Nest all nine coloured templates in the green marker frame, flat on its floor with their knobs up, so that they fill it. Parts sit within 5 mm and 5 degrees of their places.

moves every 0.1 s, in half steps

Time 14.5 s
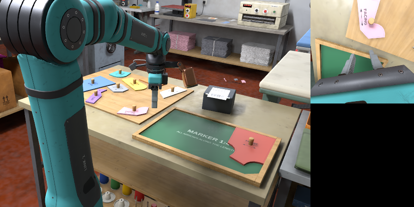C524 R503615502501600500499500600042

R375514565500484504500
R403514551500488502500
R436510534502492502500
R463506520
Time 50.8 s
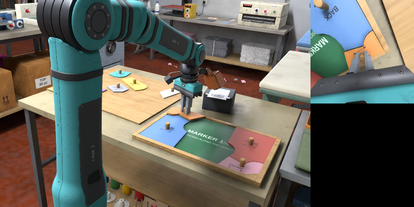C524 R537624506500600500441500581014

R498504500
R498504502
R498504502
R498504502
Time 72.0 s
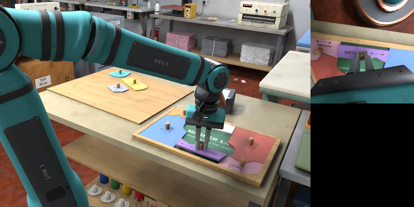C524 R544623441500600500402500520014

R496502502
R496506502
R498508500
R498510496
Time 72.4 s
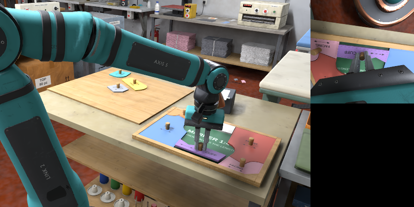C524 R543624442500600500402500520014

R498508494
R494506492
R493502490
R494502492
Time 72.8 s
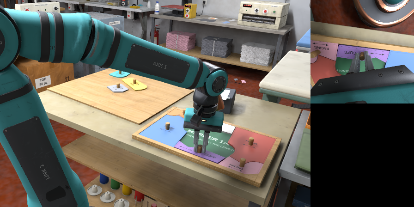C524 R543625440500600500402500520014

R496502494
hold
R498502498
hold
hold
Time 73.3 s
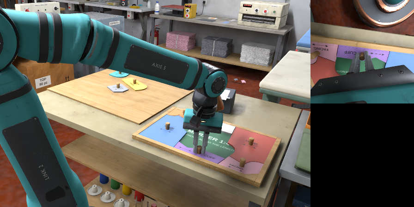C524 R542626440500600500402500520014

R500500498500500500528
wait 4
R498498498
hold
hold
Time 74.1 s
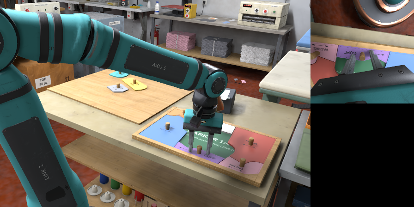C524 R542626440500600500402500520042

hold
R500492498
R500484498
R498470500
R496456504
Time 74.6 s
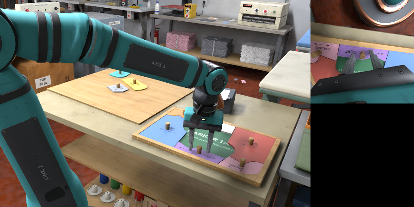C524 R542623440500600500402500520042

R491448521
R482448541500498500500
R470462574500496500500
R456474605500494500500
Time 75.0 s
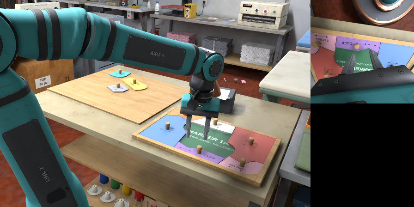C524 R539616448500600500402500518042

R445488631500492500500
R438494650500492502500
R433498662502490502500
R429500668502490502500
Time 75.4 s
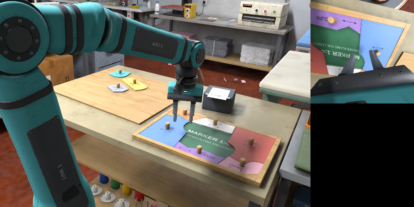C524 R530615472500600499401500514042

R427500672502490502500
R427498672502492502500
R427500672502492502500
R427500672502492500500
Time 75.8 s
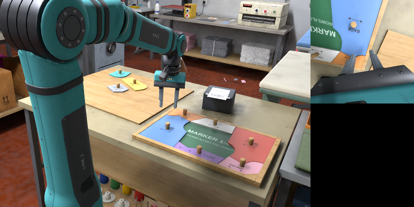C524 R518615501500600499400500509042

R427500672502490500500
R427498674502490502500
R427498674502490502500
R427498674502490502500
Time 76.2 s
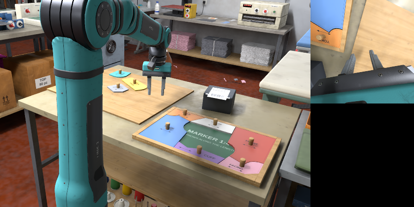C524 R506615529500600499400500503042

R427500672502490502500
R429500672502490502500
R429502672502490502500
R429502672502492500500
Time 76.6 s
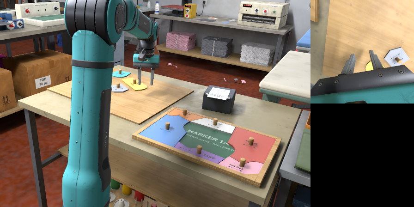C524 R495615557500600499400500497042

R431506666502492500500
R436510656502492500500
R447514631502492502500
R460514604
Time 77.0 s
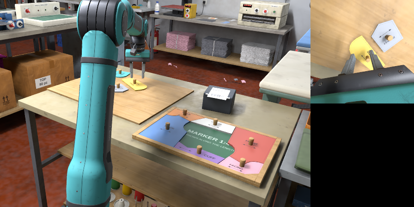C524 R485617582500600499400500493042

R474512568
R484506539
hold
hold
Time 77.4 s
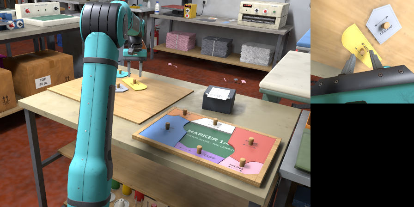C524 R482618589500600500400500492042

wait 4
R502498498500498500500
hold
hold
hold
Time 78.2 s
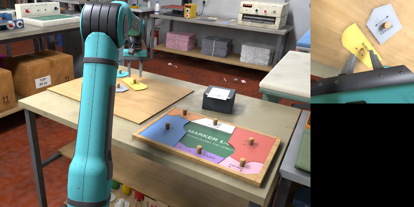C524 R482618589500600500400500491042

R500510498
R500524498
R500536500
R500538500
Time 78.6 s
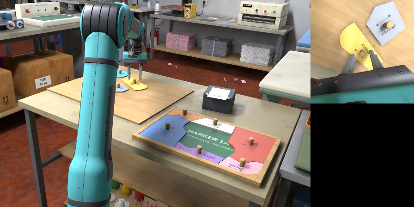C524 R482623590500600500400500491042

R502530498
R502520496
R502510498
hold
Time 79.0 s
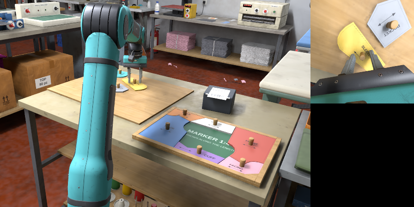C524 R482626590500600500400500491042

hold
R500496498500500500460
R500496498500500500460
R500496498500500500472
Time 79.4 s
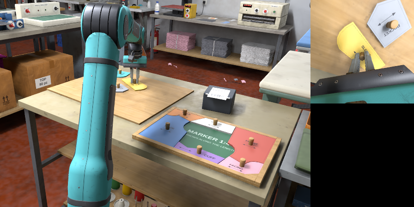C524 R482627590500600500400500491015

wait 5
R502496496
hold
hold
R502490498
R502480498
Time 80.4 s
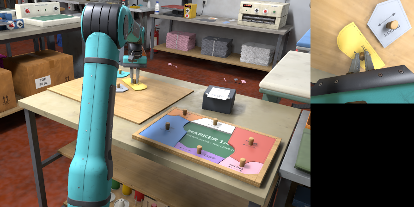C524 R482626589500600500400500491015

R502462498
R502446498502502500500
R506436492502506500500
R511436481500512500500
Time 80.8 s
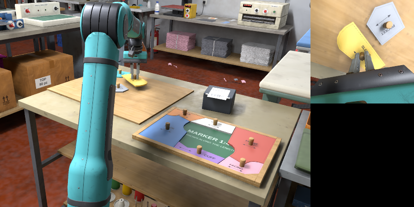C524 R482620589500600500400500492015

R526450459500526500500
R540468432500542500500
R561484401500562500500
R577490376500578500500
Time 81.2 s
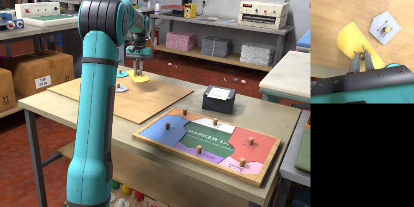C524 R487613580500600500401500513015

R590494357500592500500
R596496349500598498500
R598496344500600498500
R598498342498600498500
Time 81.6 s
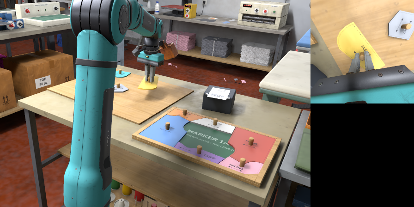C524 R503613557500600501421499562015

R598498342498602500500
R598498342498602500500
R598498342498602498500
R598498342498600498500
